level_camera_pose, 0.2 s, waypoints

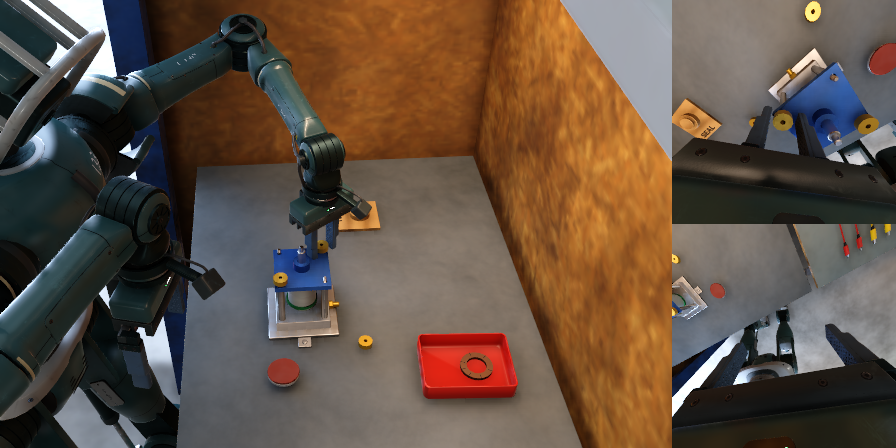R -205 739 627, 0 100 0, -17 0 -98, 110. L -11 969 1047, 0 100 0, -76 0 -65, 34. Base. Camera 1105, 1 66 75, 100 -2 0
R449685407500600500483500402110 L497742512500600500424500435034 B500500500

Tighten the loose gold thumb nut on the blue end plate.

hold
